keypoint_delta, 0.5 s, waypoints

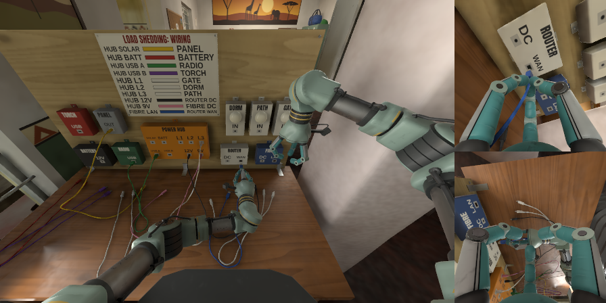R 216 342 423, 0 100 1, -58 1 -82, 29, tips 0 -23 133, 19 11 133, -20 11 132. L 72 512 535, -2 -4 100, -9 -99 -4, 0, tips 0 7 147, 9 -5 147, -6 -3 146. Base. Head 0 36. Camera 610, 0 59 81, 100 0 0

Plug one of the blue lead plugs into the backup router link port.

R506500499494500497506500499t500499499i500500500 L499501503499488500502513500t500483489i478512484m520512485 B500500500
